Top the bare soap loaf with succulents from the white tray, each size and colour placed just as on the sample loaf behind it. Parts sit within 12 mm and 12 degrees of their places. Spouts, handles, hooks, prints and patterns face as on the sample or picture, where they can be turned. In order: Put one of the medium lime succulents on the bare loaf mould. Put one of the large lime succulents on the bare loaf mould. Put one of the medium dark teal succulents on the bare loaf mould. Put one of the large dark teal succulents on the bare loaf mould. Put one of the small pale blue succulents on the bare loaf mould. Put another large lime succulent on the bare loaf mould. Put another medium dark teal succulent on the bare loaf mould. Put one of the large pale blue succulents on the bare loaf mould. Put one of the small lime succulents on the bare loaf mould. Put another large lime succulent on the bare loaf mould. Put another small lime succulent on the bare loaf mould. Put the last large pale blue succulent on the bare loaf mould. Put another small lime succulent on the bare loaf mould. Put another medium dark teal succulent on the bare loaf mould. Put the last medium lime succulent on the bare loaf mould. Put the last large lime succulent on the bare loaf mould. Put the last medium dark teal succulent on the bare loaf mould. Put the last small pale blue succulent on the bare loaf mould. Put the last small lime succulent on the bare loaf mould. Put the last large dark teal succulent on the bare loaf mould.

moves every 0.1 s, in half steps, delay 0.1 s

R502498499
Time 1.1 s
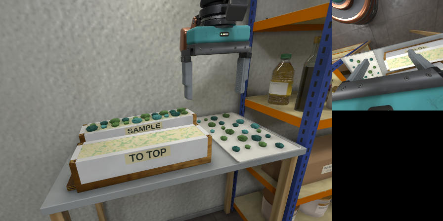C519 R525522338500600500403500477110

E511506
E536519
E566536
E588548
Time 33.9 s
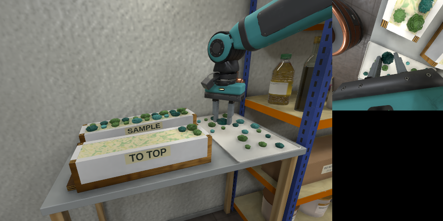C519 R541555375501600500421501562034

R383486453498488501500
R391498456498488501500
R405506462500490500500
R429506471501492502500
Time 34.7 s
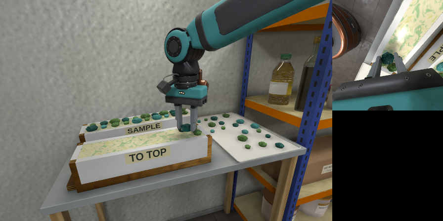C519 R513555364501600500415500553034

hold
hold
hold
R504496500
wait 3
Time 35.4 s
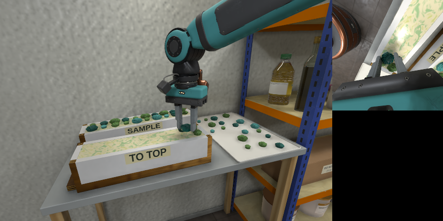C519 R513554364500600500415500553034

R502508499
R502518499
R502524499
R503522498
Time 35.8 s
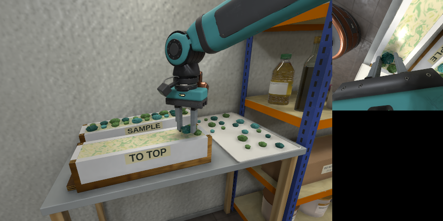C519 R513557364500600500415500553034

R503516498
R502510499500500500507
R502504499
hold
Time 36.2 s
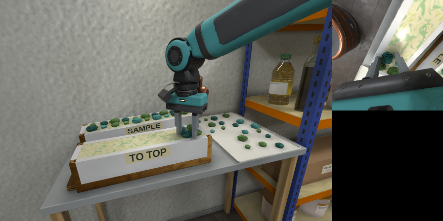C519 R513560364500600500415500553041

R502498499
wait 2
R502486499
R503472501
R507454503
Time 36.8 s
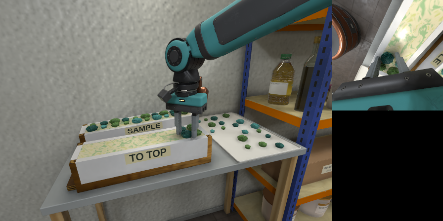C519 R513559364500600500415500553041

R511444510500502500491
R522452524500506500500
R531468542500512500500
R550490566500518500500
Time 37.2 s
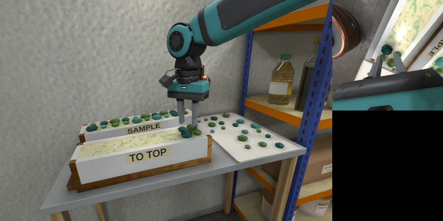C519 R515551367500600500417500555032

R562504584500524500500
R572516596500526500500
R574526597500526500500
R571546592500524500500
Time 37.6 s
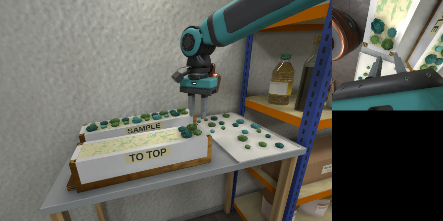C519 R526552383500600500425500567032

R568562587501524501500
R564576583501522499500
R561578581501522499500
R555574574501520498500
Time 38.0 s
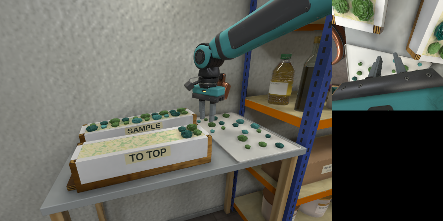C519 R538564399500600499436500577032

R550566563502518501500
R535548546502512501500
R525530530503508500500
R514512515501504498500
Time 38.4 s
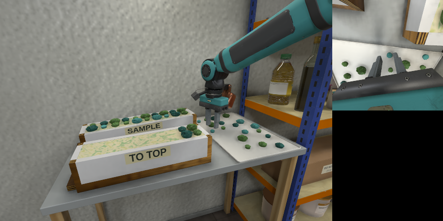C519 R545575409499600499444500583032

hold
hold
hold
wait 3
R499498497
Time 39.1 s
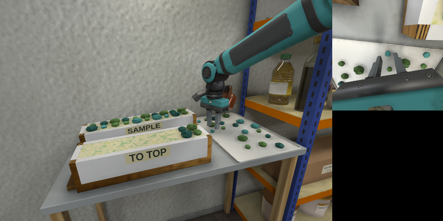C519 R547577411500600500445500584032

hold
hold
hold
R500506500
R500516500
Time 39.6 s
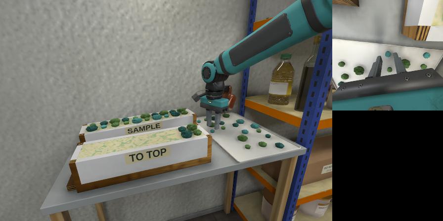C519 R547577411500600500445500584032

R501524498
R501522498500500500497
R501516498500500500496
R501510498500500500497
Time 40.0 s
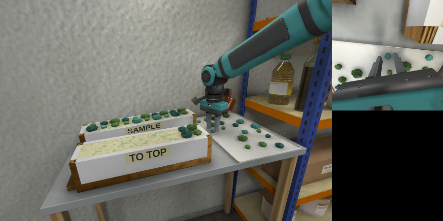C519 R546581411500600500445500584029

hold
R501500498500500500497
hold
R503498499500500500497
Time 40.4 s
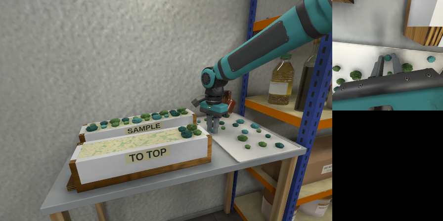C519 R546582411500600500445500584023

R503498499
R503498499502500501497
hold
R501496498500500500497
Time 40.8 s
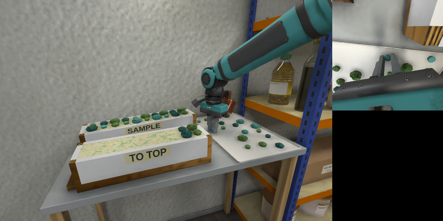C519 R546582411500600500445500584018

R501486498
R499472497
R497448493
R493430486500502500500
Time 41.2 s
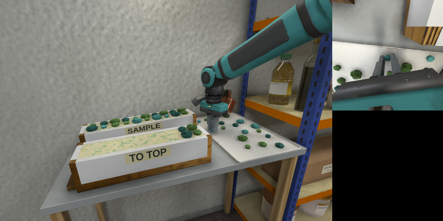C519 R546581411501600500445500584018

R476422470502504501500
R461426451500506500500
R443430433500506500500
R434428421499508502500
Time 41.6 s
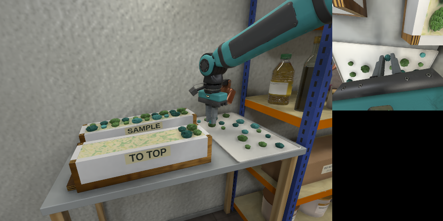C519 R542568406500600500447500585018

R430428415499508502500
R428432413499508502500
R424450411500508500500
R423468409500510500500
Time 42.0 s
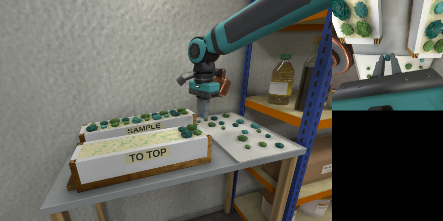C519 R530556392500600500451500587018

R421484403500510500500
R420496402499510502500
R423504408499508502500
R432510419499508502500
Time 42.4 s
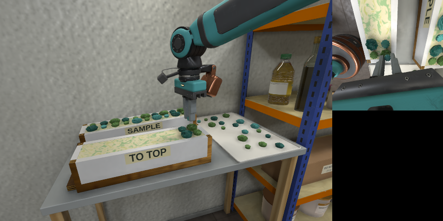C519 R515552375501600501457500590018

R451512440497506501500
R470508460
R486504481499502502500
hold
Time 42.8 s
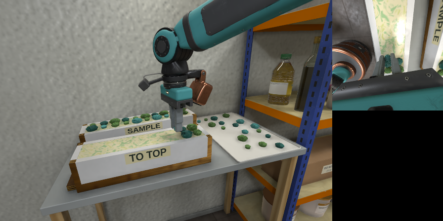C519 R505554363500600500460500592018

hold
R501496498500500500500
hold
R501498498
